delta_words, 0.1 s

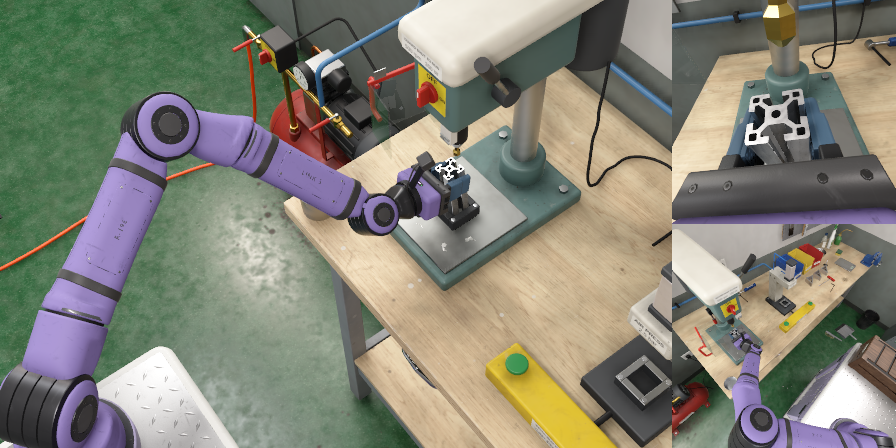R 101 1441 1118, 82 18 55, 57 -8 -82, 40. Camera 2462, -7 81 58, 100 9 0

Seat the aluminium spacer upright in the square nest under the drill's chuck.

R right 6 down 10 near 1 tipaway 1 tipleft 4 close 10
